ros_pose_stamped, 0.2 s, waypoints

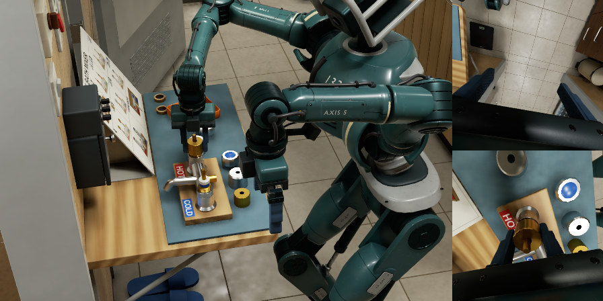R 424 -134 106, 1 0 -100, -99 16 -1, 42. L 371 467 395, 0 0 -100, 0 100 0, 110. Base. Camera 601 1456 1263, -13 -80 -59, -98 19 -4
right_pose: {position: {x: 0.4240, y: -0.1341, z: 0.1055}, orientation: {x: -0.648, y: 0.762, z: -0.002, w: 0.004}}
right_gripper: {position: 0.0416}
left_pose: {position: {x: 0.3715, y: 0.4665, z: 0.3952}, orientation: {x: 0.000, y: 1.000, z: 0.000, w: 0.000}}
left_gripper: {position: 0.1100}
base: {forward: 0.0000, left: 0.0000, turn_left: 0.000}

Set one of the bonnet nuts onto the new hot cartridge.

right_pose: {position: {x: 0.4234, y: -0.1349, z: 0.1025}, orientation: {x: -0.568, y: 0.823, z: -0.002, w: 0.004}}
right_gripper: {position: 0.0316}
left_pose: {position: {x: 0.3714, y: 0.4665, z: 0.3953}, orientation: {x: 0.000, y: 1.000, z: 0.000, w: 0.000}}
base: {forward: -0.0002, left: -0.0001, turn_left: 0.000}
